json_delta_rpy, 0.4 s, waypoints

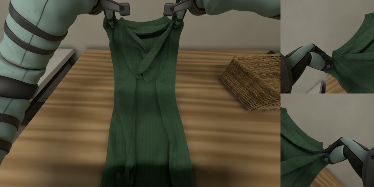R 660 -119 264, 51 0 -86, 86 0 51, 2, tips 12 30 104, 18 43 106, 4 46 105. L 661 92 264, 51 0 -86, -86 0 -51, 0, tips 13 -30 105, 18 -42 106, 3 -43 107. Base. Head 0 30. Camera 274 0 363, 62 0 -78, 0 -100 0

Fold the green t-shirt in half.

{"right": {"position": {"x": -10.0, "y": 0.0, "z": 8.0}, "rotation": {"roll": 0.0, "pitch": -1.1, "yaw": -0.1}, "grip": 0.00, "thumb": {"thumb_x": 5.0, "thumb_y": 35.4, "thumb_z": -19.9}, "index": {"index_x": -4.3, "index_y": -26.1, "index_z": -15.1}, "middle": {"middle_x": 0.6, "middle_y": -12.6, "middle_z": -6.9}}, "left": {"position": {"x": -10.0, "y": -2.0, "z": 8.0}, "rotation": {"roll": -0.1, "pitch": -1.4, "yaw": 0.0}, "thumb": {"thumb_x": 4.9, "thumb_y": -35.6, "thumb_z": -19.7}, "index": {"index_x": -3.8, "index_y": 25.2, "index_z": -14.5}, "middle": {"middle_x": 2.2, "middle_y": 13.4, "middle_z": -8.4}}, "base": {"forward": 0.3, "left": 0.0, "turn_left": 0.0}, "head": {"pan": 0.0, "tilt": 0.1}}
